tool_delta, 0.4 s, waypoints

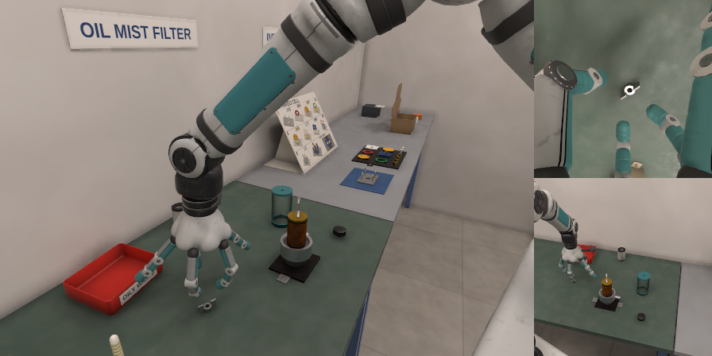R -120 410 464, -5 100 2, 49 4 -87, 58, tips 0 -38 147, 109 -35 133, 21 30 147, -21 30 147, -109 -35 133. Base. Camera 483, 0 40 91, 100 -1 0

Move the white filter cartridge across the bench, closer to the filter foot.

R510435466509488581510t500496500i504499496m503504500r496504500l496499496 B500500500
